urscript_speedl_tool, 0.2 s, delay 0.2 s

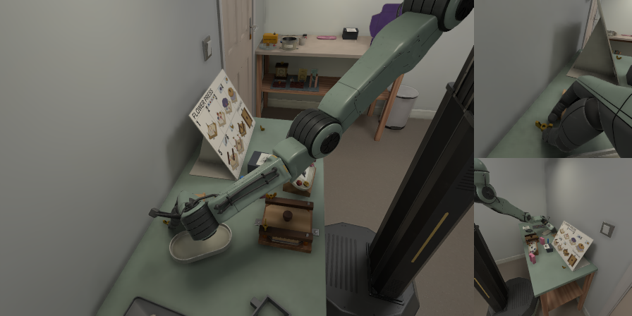R -224 656 519, -52 85 10, 11 -4 99, 4, tips 19 39 149, 21 73 150, 8 52 89, -13 48 79. Base. Camera 677, -2 62 78, 100 4 0

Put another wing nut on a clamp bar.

speedl(in_tool([0.000, 0.000, 0.000, 0.00, 0.00, 0.00]), a=5)
rq_move(255)
set_thumb([0.000, 0.024, 0.000])
set_index([0.003, -0.031, 0.002])
set_middle([0.000, 0.000, 0.000])
set_ring([0.000, 0.000, 0.000])
set_base([0.000, 0.000, 0.00])
